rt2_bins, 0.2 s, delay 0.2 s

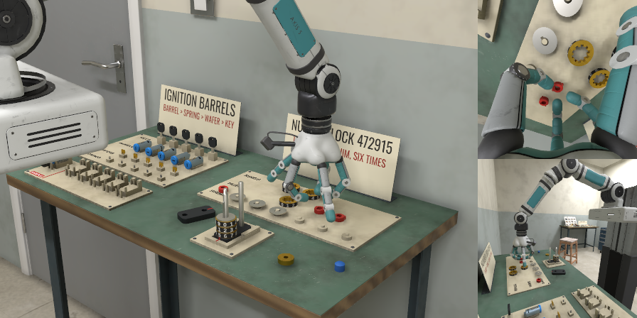R 667 -4 31, 0 0 -100, 98 -19 0, 30, tips 0 -23 133, 112 -37 129, 14 19 133, -14 19 133, -110 -35 132. Base. Camera -225 -894 593, 58 74 -35, 78 -62 -1

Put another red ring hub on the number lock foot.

0 128 129 127 128 128 128 205 128 128 128 128 128 128 128 128 128 128 128 128 128 128 127 128 128 128
